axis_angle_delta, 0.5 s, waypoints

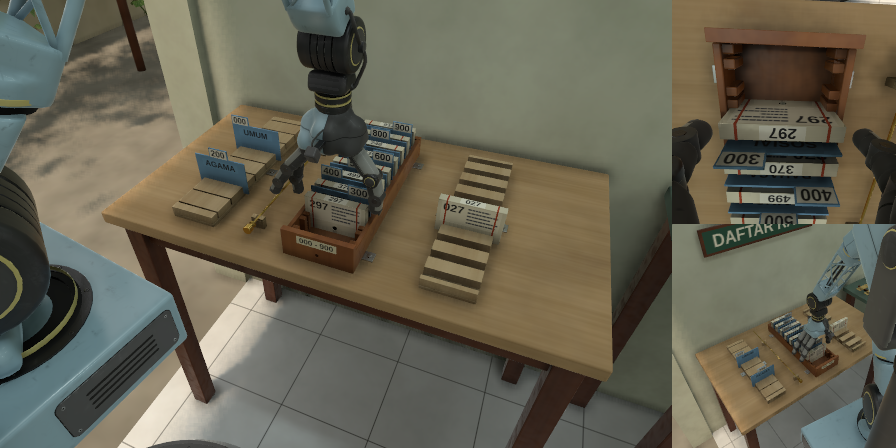R 572 -79 99, 1 1 -100, -13 99 1, 135, tips 0 -81 177, 30 110 168, 0 78 179, -30 110 168. Base. Camera -18 -456 613, 65 41 -64, 52 -85 -2

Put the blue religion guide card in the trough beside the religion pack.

position: -0.1 6.8 7.2; rotation: 0.29 0.94 0.17 0.1; gripper: 13.9; thumb: 0.0 -0.1 0.0; index: 0.0 1.4 -1.1; middle: 0.0 0.2 -0.1; ring: 0.0 1.4 -1.0
base: 0.0 0.0 0.0
